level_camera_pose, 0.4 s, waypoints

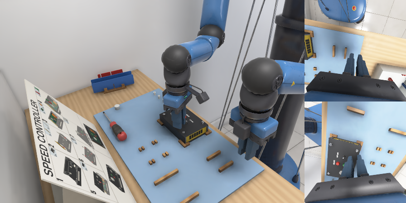R 38 491 568, 0 100 0, -56 0 -83, 15. L 198 471 410, 0 100 0, 51 0 -86, 12. Camera 566, -6 57 82, 99 10 0
R509623392500600500444500417015 L550618352500600500551500414012

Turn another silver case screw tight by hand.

R507623396500600500512500401015 L549618353
